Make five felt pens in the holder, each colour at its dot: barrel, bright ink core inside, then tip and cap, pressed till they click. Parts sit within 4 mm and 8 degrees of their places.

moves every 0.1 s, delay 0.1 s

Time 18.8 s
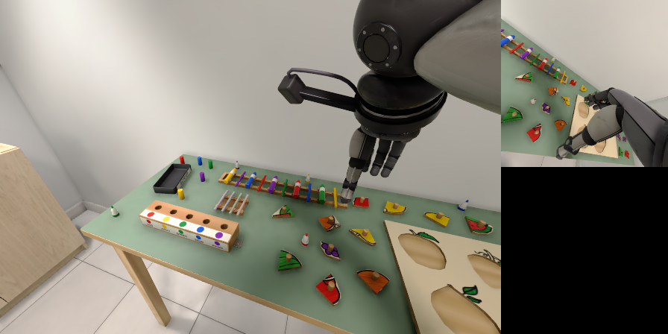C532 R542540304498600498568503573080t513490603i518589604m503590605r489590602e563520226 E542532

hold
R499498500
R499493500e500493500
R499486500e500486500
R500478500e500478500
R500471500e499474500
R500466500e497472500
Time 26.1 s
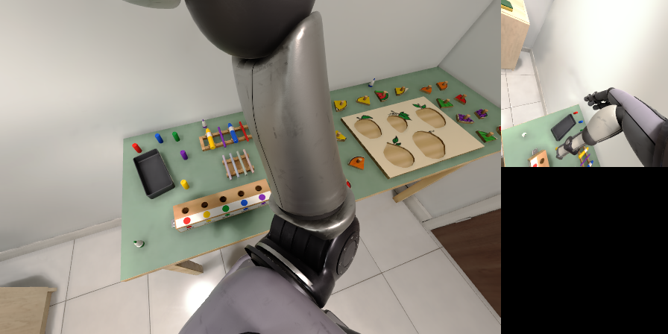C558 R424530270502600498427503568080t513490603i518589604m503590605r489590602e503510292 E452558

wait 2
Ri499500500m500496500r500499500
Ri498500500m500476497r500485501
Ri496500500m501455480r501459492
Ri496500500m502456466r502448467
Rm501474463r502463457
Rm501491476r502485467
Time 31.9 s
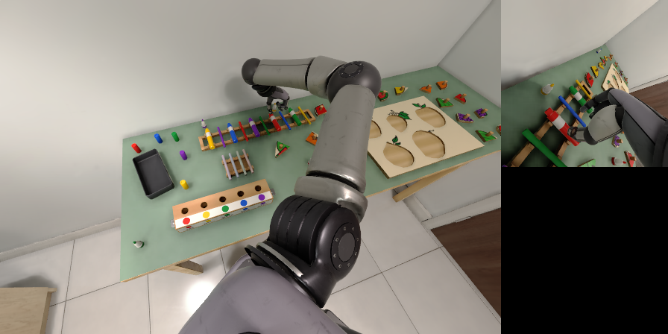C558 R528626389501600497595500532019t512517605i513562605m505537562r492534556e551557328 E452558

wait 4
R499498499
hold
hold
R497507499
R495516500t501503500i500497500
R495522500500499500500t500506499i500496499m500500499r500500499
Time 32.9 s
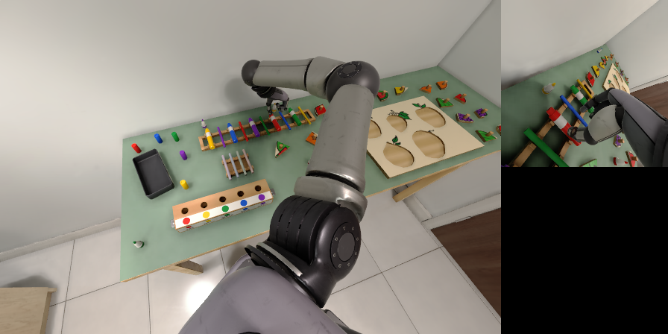C558 R527628390501600497595500532019t512517605i513561605m505537562r492534556e550557329 E452558

R497523500t500503500i500498500m500499500
R499520500t500504499i500497499
R500517499t500499500i500500501m500500501
R500511499
hold
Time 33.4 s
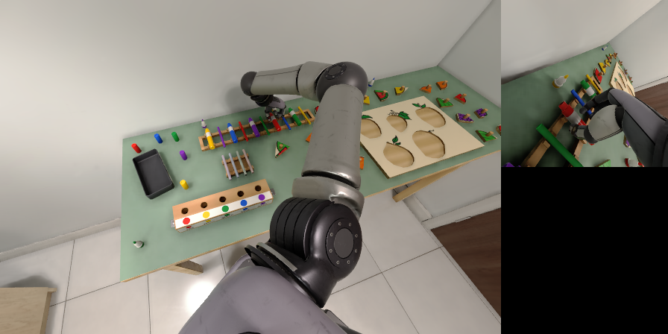C558 R527636390501600496594500533014t513521604i513559606m505536563r492534555e546559330 E452558

hold
Rt500503500i500494499
Rt500504500i500493499
hold
Rt500504500i500496500
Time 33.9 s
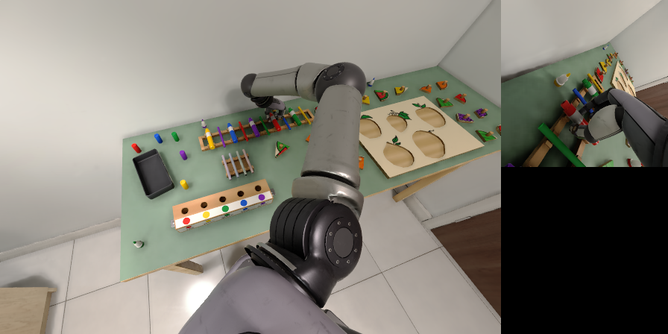C558 R527637390501600497594500533008t513523604i513553605m505536563r492534555e546559330 E452558

Ri500496500
Rt500499500i500499500
Rt501504499i501496498m500500498r500500499
R499500499t501505498i501495498m500500497r500500497
Rt501507498i501494498
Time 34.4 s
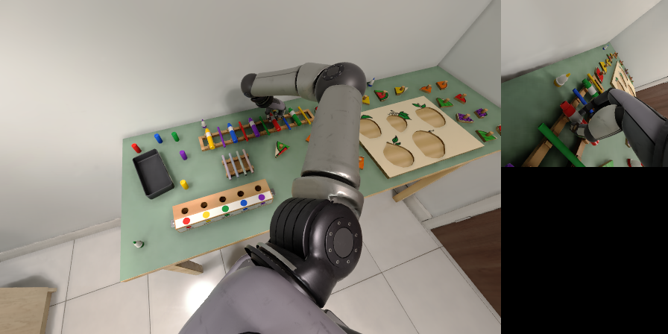C558 R527637390501600497594500533006t513524604i513551605m505537561r492534554e546559330 E452558

Rt500506499m500500497
Rr500500498
R500499499m500500497r500500498
Rr500500498
hold
Rm500500498r500501499
Re503505500
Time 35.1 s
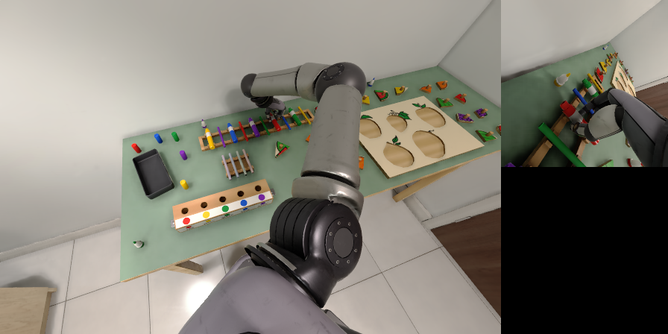C558 R527637390501600497594500533006t513525604i513551605m505537556r492534550e546559330 E452558

Re508512499
R499500499e511519499
Re510519499
Re511520498
Re508518499
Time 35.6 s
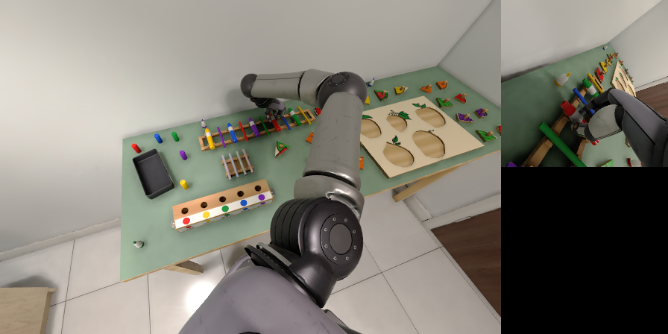C558 R526637390501600497594500533006t513525604i513551605m505537555r492535549e549565330 E452558

Re507516499
Re506514499
hold
hold
hold
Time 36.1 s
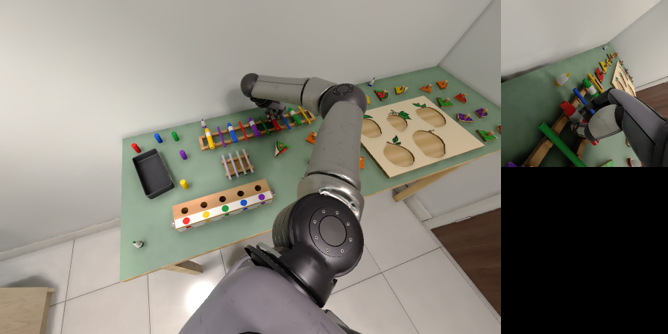C558 R526636390501600497594500533006t513525604i513551605m505537555r492535549e552569329 E452558

R500488499
R499475498500499501500
R496458493500495505500
R491447486500490510500
R484444475499483517500
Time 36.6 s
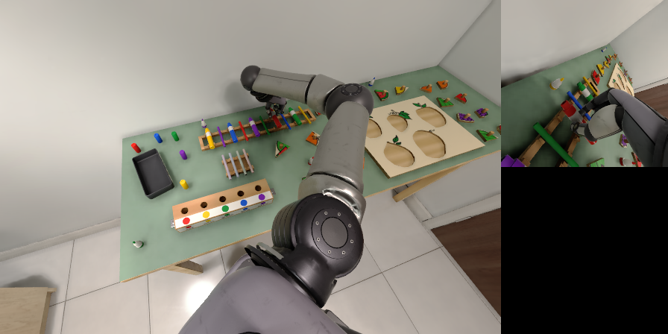C558 R525626388497600496593504537006t513525604i513551605m505537555r492535549e557568327 E452558

R477447465499476523500
R471456456499472528500
R466464451499469530500
R463472447498468531500e536512469
R460479445498468531500
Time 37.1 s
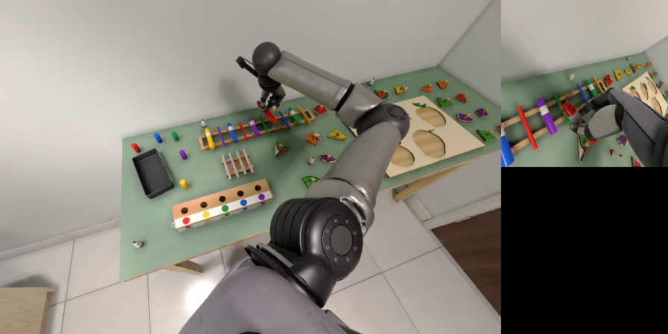C558 R513609372464592488565534568006t513525604i513551605m505537555r492535549e573574315 E452558

R459484443498468531500e530496469
R458488443498468532500e525499470
R458492443498468532500e523501471
R457494443498468532500
R456497443497469532500
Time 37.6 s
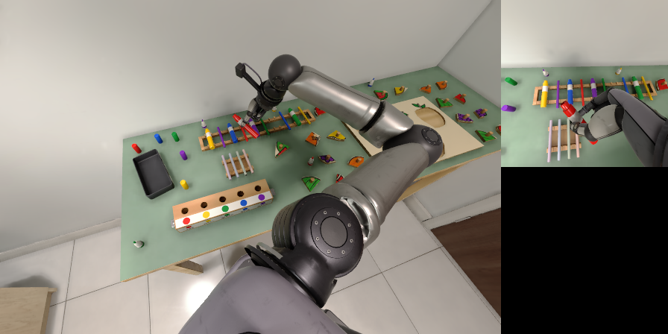C558 R495603348439570464511552584006t513525604i513551605m505537555r492535549e583575304 E452558

R455499443497469532500
R454502444497468532500
R454504444498468532500
R453507444498468532500
R453509444498468532500
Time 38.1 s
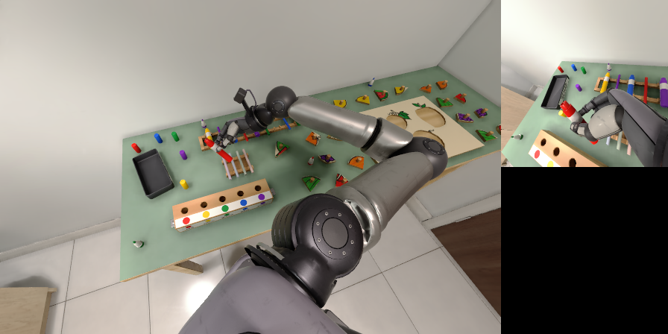C558 R477603324438541433451546574006t512525604i513551605m505537555r492535549e583579302 E452558

R455511447497469531500t501506498i500495499r500500499
R458513451497471530500
R464515458498475526500
R472517467498479521500
R478518476500483517500
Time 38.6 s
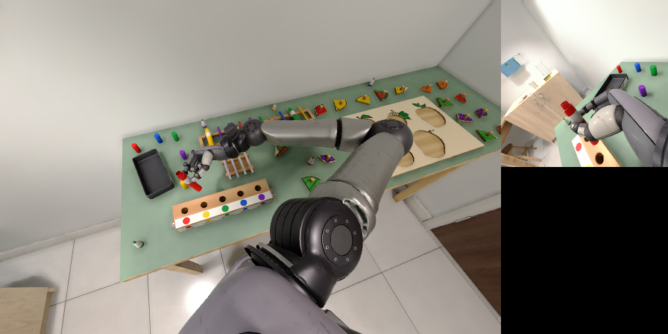C558 R462606304459517411413520544005t513526604i513552605m505537555r492535548e571577317 E452558

R481517481500485515500
R482518484500487515500
R484521485500489513500
R487520488499492510500
R493514492
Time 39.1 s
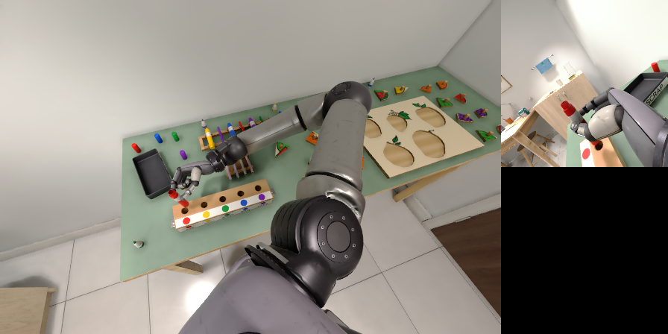C558 R456614297474510404404502527005t513526604i513552605m505537555r492535548e550568330 E452558

hold
R499501498
hold
hold
R500502500498500501500
R501504501495500503500
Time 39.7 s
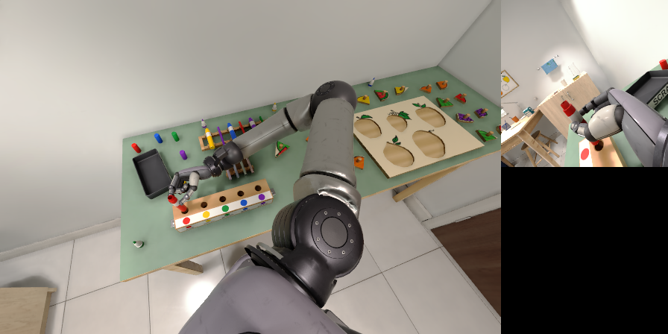C558 R455616296475509404403500525005t513526604i513552605m505537555r492535548e547569331 E452558

R501507501494500503500
R501509501
R500510500
R500510500499500500500
hold
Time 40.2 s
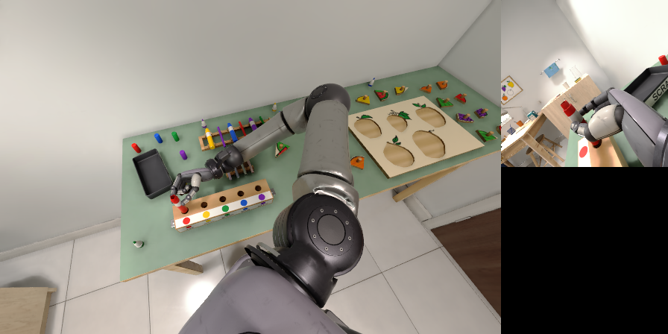C558 R456619297475503403403499525005t513526604i513552605m505537555r492535548e544571332 E452558

hold
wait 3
R500500499
R500501499
hold
hold
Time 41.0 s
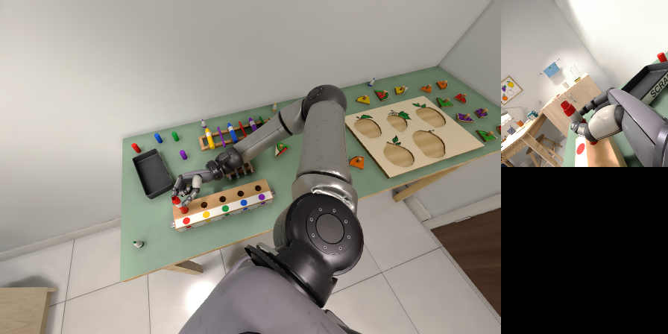C558 R456620297475502403403499525005t513526604i513552605m505537555r492535548e543572332 E452558

hold
R499502499503500500500t500504499i501493498
R499505499507500499500
R499507499513500497500
R500508499516501496500
R500509499518501495500
